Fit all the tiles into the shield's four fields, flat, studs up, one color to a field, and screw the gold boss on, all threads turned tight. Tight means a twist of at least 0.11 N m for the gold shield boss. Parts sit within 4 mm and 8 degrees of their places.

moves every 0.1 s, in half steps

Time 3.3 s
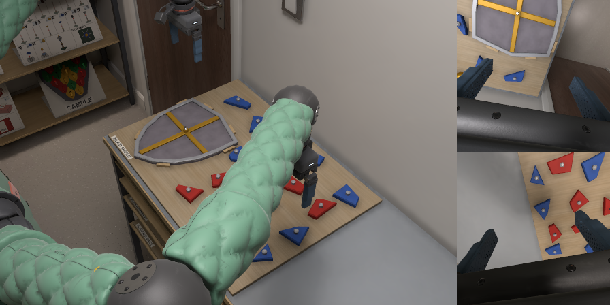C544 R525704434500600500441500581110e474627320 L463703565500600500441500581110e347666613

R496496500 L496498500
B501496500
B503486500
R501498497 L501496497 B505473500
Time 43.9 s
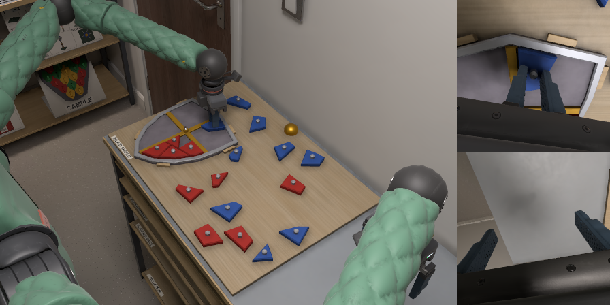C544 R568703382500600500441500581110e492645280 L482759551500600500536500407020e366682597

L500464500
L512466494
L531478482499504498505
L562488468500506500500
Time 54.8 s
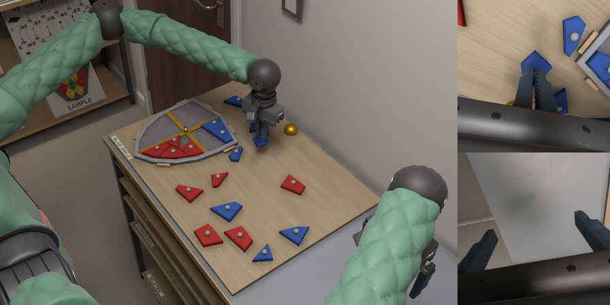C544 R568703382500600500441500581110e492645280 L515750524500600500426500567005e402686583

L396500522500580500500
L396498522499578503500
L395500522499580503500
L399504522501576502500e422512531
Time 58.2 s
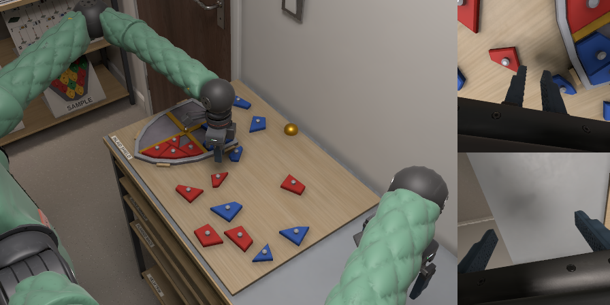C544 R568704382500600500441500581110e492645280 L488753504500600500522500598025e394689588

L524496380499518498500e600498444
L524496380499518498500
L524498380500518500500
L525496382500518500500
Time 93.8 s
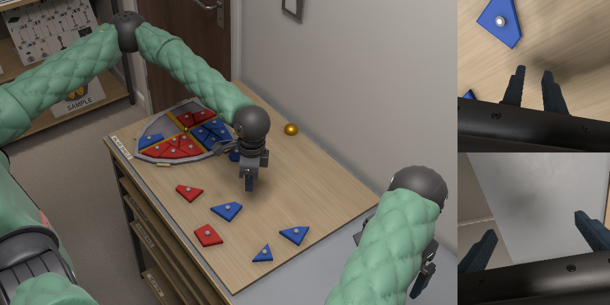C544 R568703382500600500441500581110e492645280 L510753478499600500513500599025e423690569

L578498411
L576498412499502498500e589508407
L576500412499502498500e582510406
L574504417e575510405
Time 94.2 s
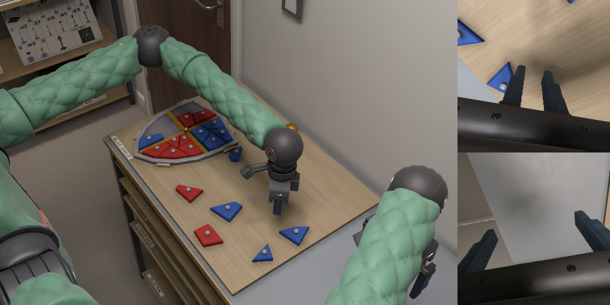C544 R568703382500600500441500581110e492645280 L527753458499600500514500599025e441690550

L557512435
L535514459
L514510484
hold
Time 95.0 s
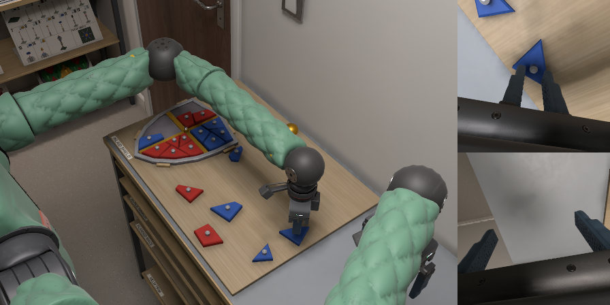C544 R568703382500600500441500581110e492645280 L536756448500600500515500599025e449692539

L498504501
L498514501
L498520501
L498518501
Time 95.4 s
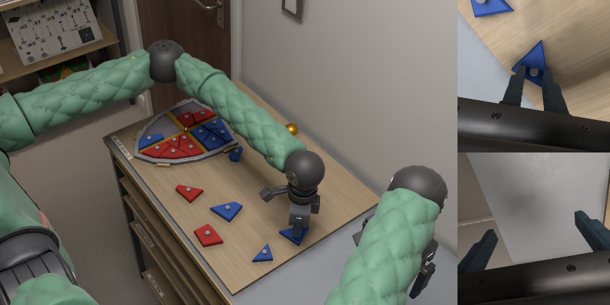C544 R568703382500600500441500581110e492645280 L536759448500600500515500599025e449693539

L498510501500500500475
L497502499
hold
hold
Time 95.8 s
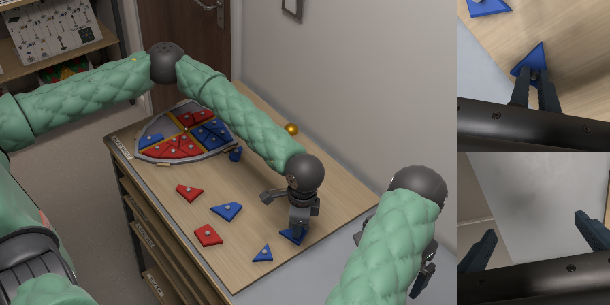C544 R568703382500600500441500581110e492645280 L536761448500600500515500599011e449694539

hold
hold
hold
hold
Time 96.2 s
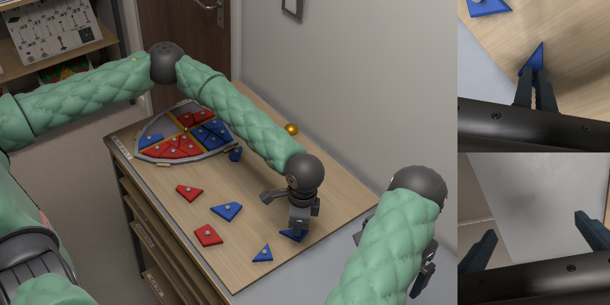C544 R568703382500600500441500581110e492645280 L536761448500600500515500599007e449694539

L496482502
L496458502
L490446507499498498500
L477452516500494500500
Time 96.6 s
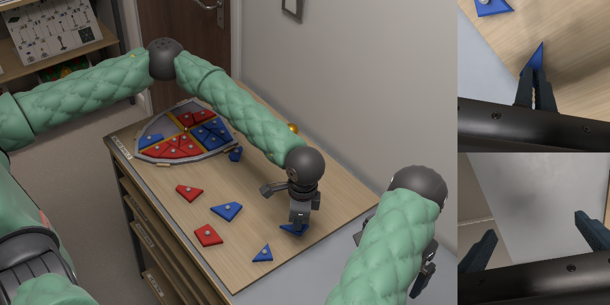C544 R568703382500600500441500581110e492645280 L536755448500600500515500599005e448691540

L455468539500488500500
L430478565500480500500
L414488582500476500500
L409494585498476501500
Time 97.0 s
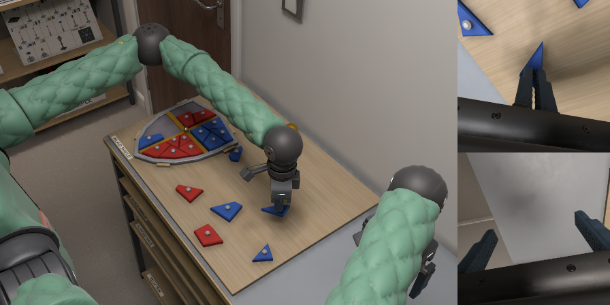C544 R568703382500600500441500581110e492645280 L523750461501600500501500600005e437688554

L410496582499476503500
L408498583501474502500e421498574
L408498583501474502500e416496572
L406498584501474502500e410500571
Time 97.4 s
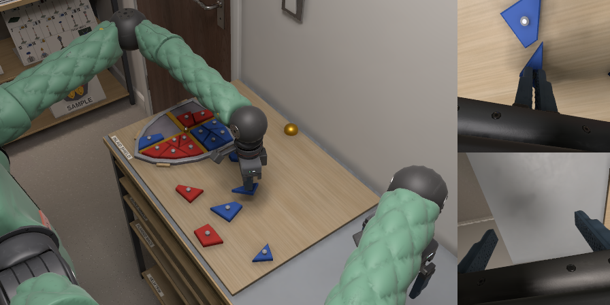C544 R568703382500600500441500581110e492645280 L504750478501600500483500599006e418687572

L405498587501474502500e406502566
L409498585500474500500e403506561
L409498585498474501500e399508556
L408498583499474503500e393510555
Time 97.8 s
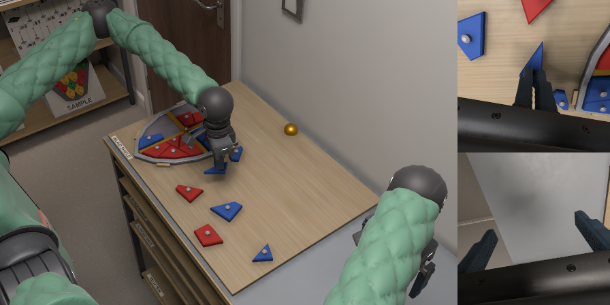C544 R568703382500600500441500581110e492645280 L484750497501600500464500593006e395686587

L408498583501474502500e389508550
L408498583500476500500e383506544
L408498583500476500500e383508535
L410498582501474502500e380512532
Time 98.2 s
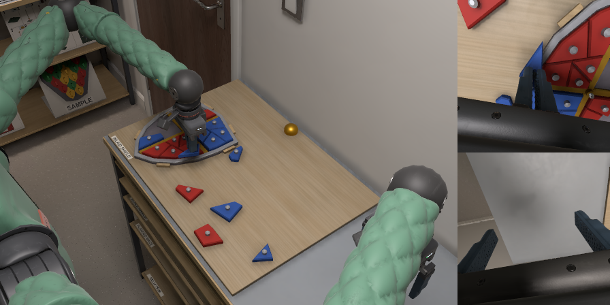C544 R568703382500600500441500581110e492646280 L465750515501600500448501585006e369687597

L409498585501474502500e378508524
L409498585501476502500
L410500582500476500500
L408502583500474500500
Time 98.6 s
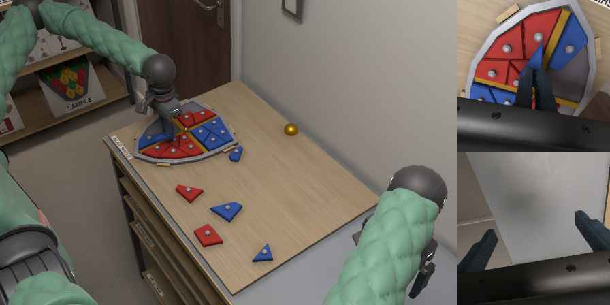C544 R568703382500600500441500581110e492646280 L446750533501600500432500574006e339690601

L420504572500478500500e391512497
L446508548501486502500
L472514528501492502500
L488522511
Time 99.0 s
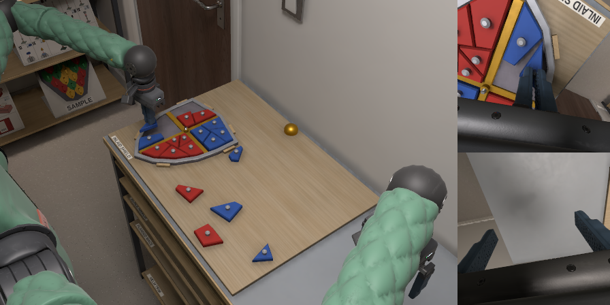C544 R568703382500600500441500581110e492645280 L434752544500600500424500565006e321692601

L496520502500498500500
hold
hold
hold
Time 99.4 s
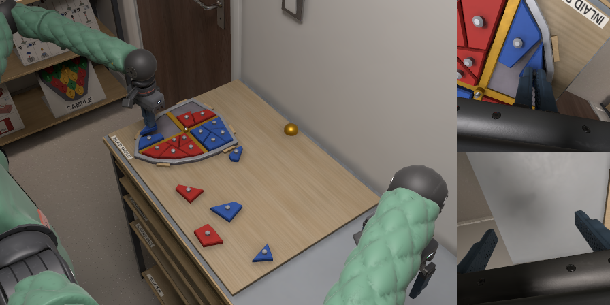C544 R568703382500600500441500581110e492645280 L433755545500600500423500564006e320693601

hold
L500502500500502500500
L502506499
L500510500500502500500
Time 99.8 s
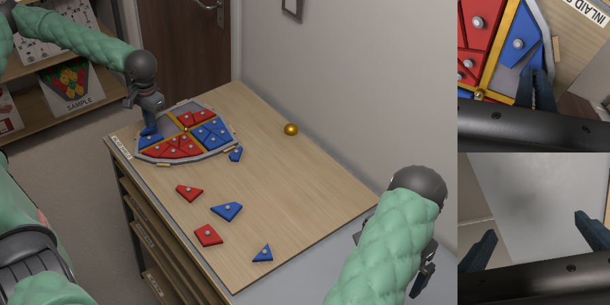C544 R568703382500600500441500581110e492645280 L434756544500600500424500565006e321694601

L498514501
L498514501
L498510501500500500514
L497504499
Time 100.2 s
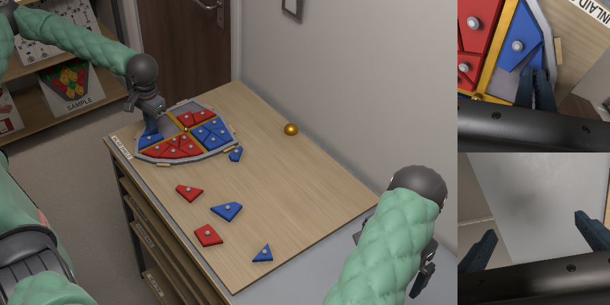C544 R568703382500600500441500581110e492645280 L434759545500600500424500565006e321695601

L497500499
hold
hold
hold
L498482501
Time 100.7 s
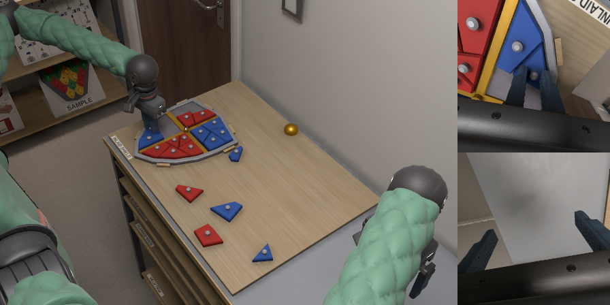C544 R568703382500600500441500581110e492645280 L434759544500600500424500565020e321695601

L499466498
L509466486499496498500
L520476469499490498505e546484501
L542486442500482500500e583480505
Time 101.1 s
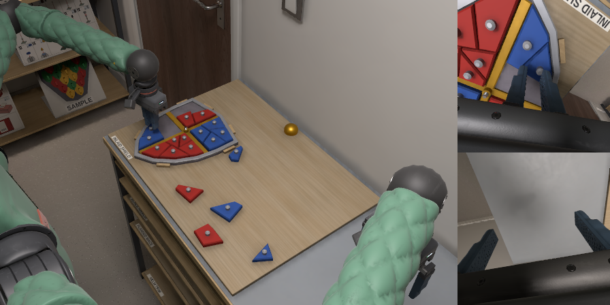C544 R568703382500600500441500581110e492645280 L436754541500600500422500563020e325692601

L560492420500476500500
L570496408500474500500
L570498408500474500500e638490488
L568496409500472500500e631490484
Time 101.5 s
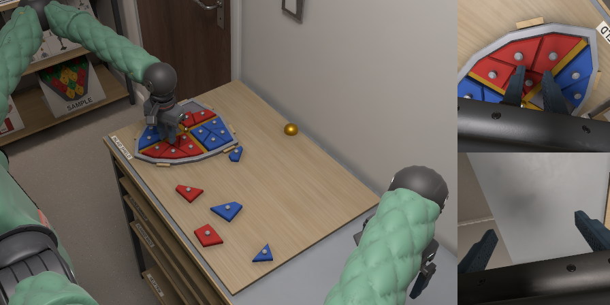C544 R568704382500600500441500581110e492645280 L451753523499600500412499547025e351689600

L565496408499472498500e629494476
L566498410499474498500e628496468
L568498409499474498500e628498461
L568496409499472498500e625496454
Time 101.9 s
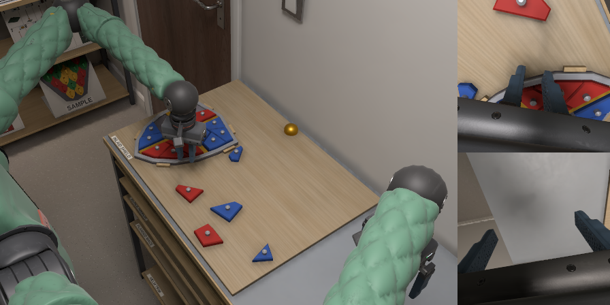C544 R568703382500600500441500581110e492645280 L466753503500600500404500528025e379687594

L569496406499472498500
L568498409500474500500
L568498409500474500500
L566502410499472498500e609500433
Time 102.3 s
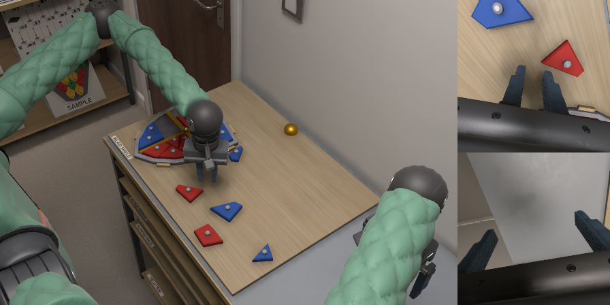C544 R568703382500600500441500581110e492645280 L481753483499600500400499508025e404686582

L564506411499474498500
L548512435501480497500
L530516458501488497500
L513510482499494498500
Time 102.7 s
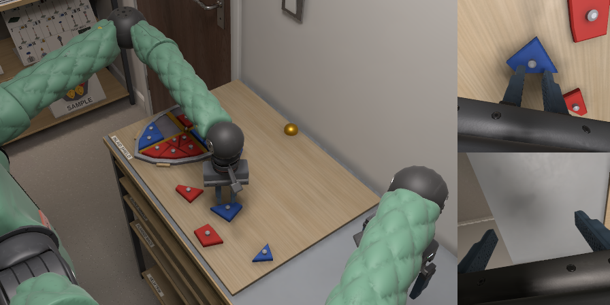C544 R568703382500600500441500581110e492645280 L492756468500600501400500492025e420686571

hold
hold
hold
L497510499
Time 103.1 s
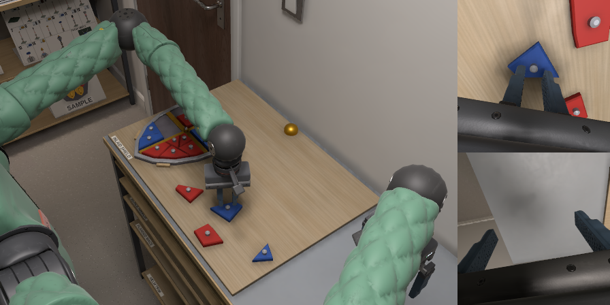C544 R568703382500600500441500581110e492645280 L493756467500600500400500491025e421687570

L497522499
L497522499
L498514501500500500475
L496506502
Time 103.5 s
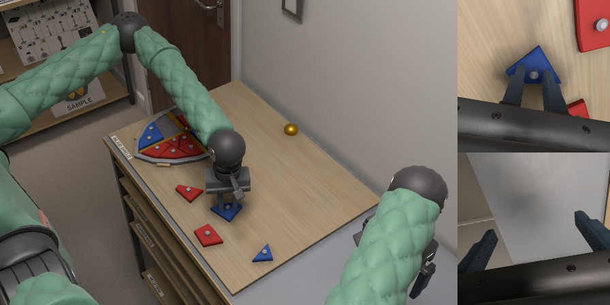C544 R568703382500600500441500581110e492645280 L493761467500600500400500491025e421690570

hold
hold
hold
hold
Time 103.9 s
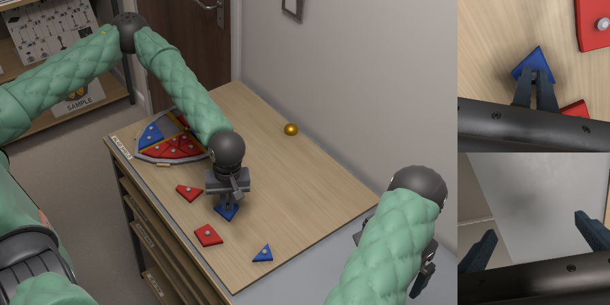C544 R568703382500600500441500581110e492645280 L493761467500600500400500491008e421690570

L498494501
L497472499
L495450503
L488448515499502498500
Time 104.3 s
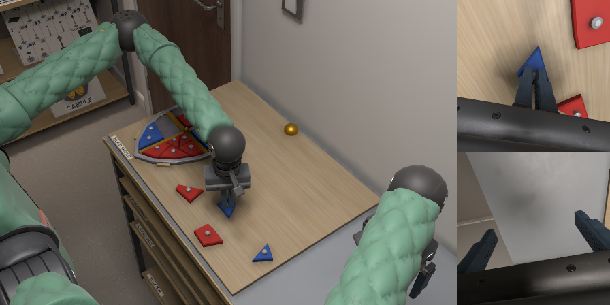C544 R568703382500600500441500581110e492645280 L493756468500600500400500491006e420687570

L475460535500504500500
L459474568500508500500e440490542
L443484594500514500500e413494558
L433492606500514500500
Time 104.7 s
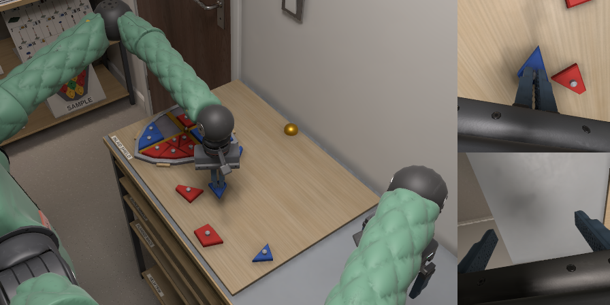C544 R568703382500600500441500581110e492645280 L485750481500600500400500498005e406684580

L432494609500514500500
L436498607501514502500
L435498605501516502500e390510548
L433498606500516500500e384508541
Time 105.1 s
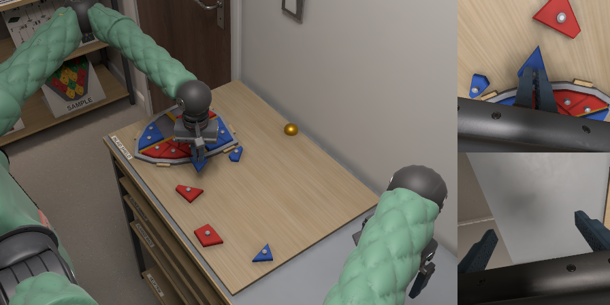C544 R568703382500600500441500581110e492645280 L471750504500600500400500509005e381686593

L435498605500514500500e387512533
L434498608501514502500e385516530
L436498607501514502500e387516524
L435498605502514499500e387510515
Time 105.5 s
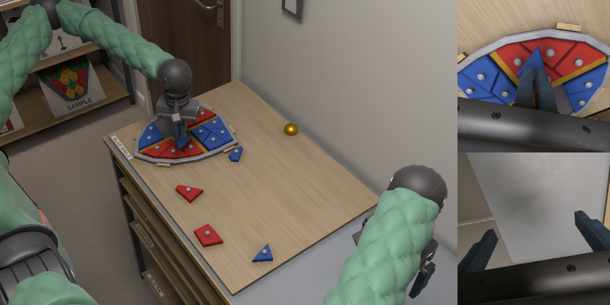C544 R568703382500600500441500581110e492645280 L457750527500600499402500520005e354688600

L436504603502514499500
L451506579500510500500
L471508549501506502500
L485518523
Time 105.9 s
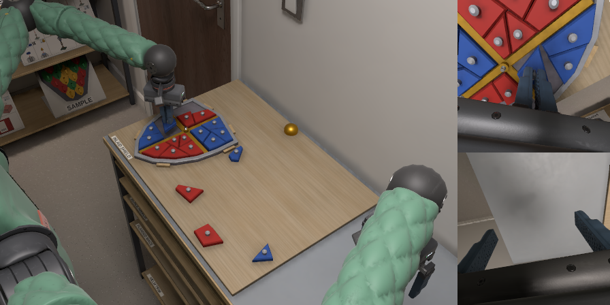C544 R568703382500600500441500581110e492646280 L447752545500600500404500528006e334691601

L496522505
L498516501
hold
L496498500499500498500
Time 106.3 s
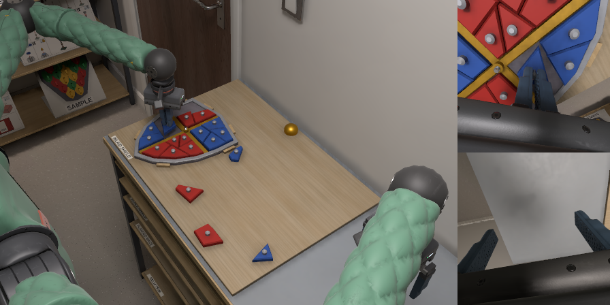C544 R568703382500600500441500581110e492646280 L447755546500600500404500528006e334693601

hold
hold
L497502499
L497506499500498500500
